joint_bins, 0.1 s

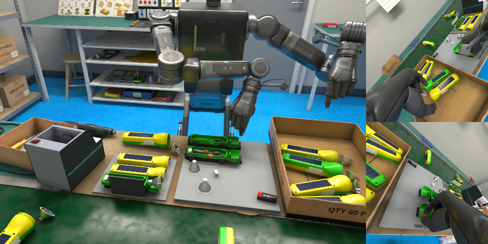R joints 79 -12 -91 85 42 -111 113, 421 132 821, -2 -6 -100, 92 -39 1, 0, tips 15 36 124, 16 57 126, 7 44 71, -10 40 63, -21 39 58. L joints 22 60 15 116 76 -93 -4, 418 395 954, 0 0 -100, -91 42 0, 31, tips 15 -15 124, 15 -79 125, 6 -43 74, -10 -40 66, -22 -39 60. Torso joints 231. Camera 1252 2 1322, -86 -9 -50, -10 99 1

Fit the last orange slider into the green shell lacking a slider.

133 142 124 140 130 136 109 1 128 128 128 128 128 128 128 128 128 128 128 128 128 128 128 128 128 128 128 128 128 128 83 128 128 128 128 128 128 128 128 128 128 128 128 128 128 128 128
